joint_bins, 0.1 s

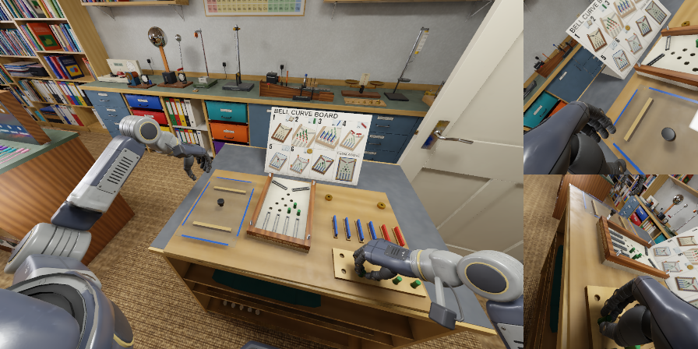R joints 89 51 -84 121 78 -79 -32, 368 -211 50, 3 5 -100, 56 83 6, 5, tips 15 37 125, 24 57 126, 7 57 126, -10 40 66, -22 40 59. L joints 61 72 -58 84 74 -82 -12, 551 333 151, 0 0 -100, -91 42 0, 39, tips 15 -20 124, 21 -74 125, 4 -74 125, -12 -74 122, -28 -76 109. Torso joints 554. Base. Camera 116 18 564, 74 16 -65, 21 -98 0

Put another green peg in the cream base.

128 128 128 128 128 128 128 0 128 131 126 128 129 127 128 126 127 128 128 127 128 128 128 128 128 128 128 128 128 128 105 128 128 128 128 128 128 128 128 128 128 128 128 128 128 128 128 128 128 128
